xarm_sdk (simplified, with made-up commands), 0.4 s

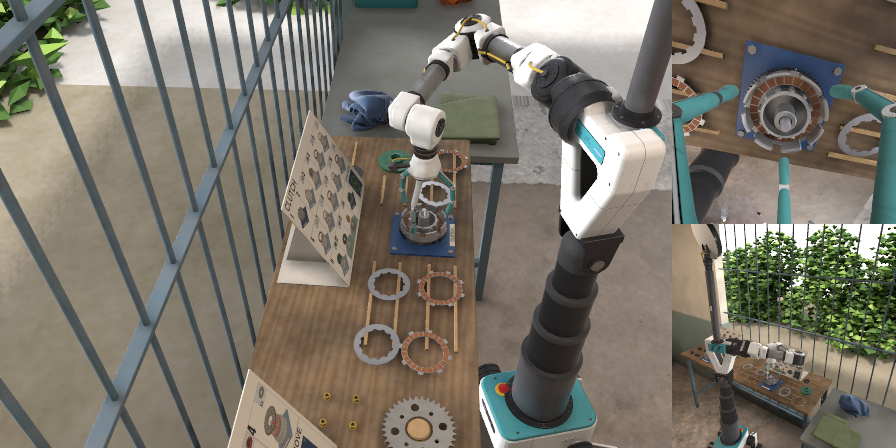R 300 -300 86, 0 0 -100, -56 -83 0, 128, tips 0 -70 199, 61 35 199, -61 35 199. Base. Camera 683 931 1257, -9 -72 -68, -98 17 -5
arm.set_servo_cartesian([300.1, -300.1, 85.6, -179.9, 0.1, -33.8])
arm.set_gripper_position(621)
arm.move_thumb(0.0, -69.9, 199.3)
arm.move_index(60.8, 35.3, 199.1)
arm.move_middle(-61.0, 35.5, 199.1)
base.move(0.0, 0.0, 0.0)

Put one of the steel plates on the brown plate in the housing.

arm.set_servo_cartesian([357.5, -227.8, 87.4, -179.9, -0.2, -22.1])
arm.set_gripper_position(600)
arm.move_thumb(0.0, -67.7, 199.3)
arm.move_index(59.2, 34.2, 199.2)
arm.move_middle(-58.6, 33.3, 199.0)
